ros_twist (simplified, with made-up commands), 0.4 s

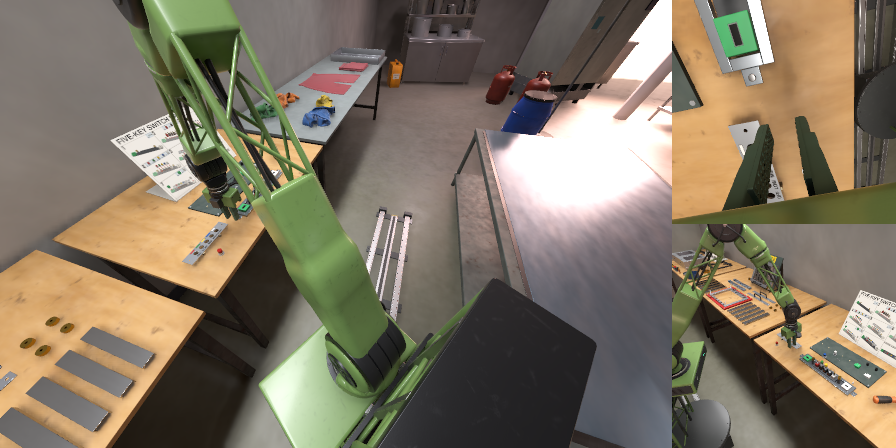R 708 28 56, 0 0 -100, -84 -53 0, 26. Base. Camera -1 141 676, 50 -46 -74, -68 -74 0

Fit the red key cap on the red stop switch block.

twist: {linear: {x: -0.138, y: 0.183, z: -0.040}, angular: {x: 0.00, y: 0.00, z: 0.39}}
gripper: {position: 0.026}
cmd_vel: {linear: {x: 0.000, y: 0.000}, angular: {z: 0.000}}
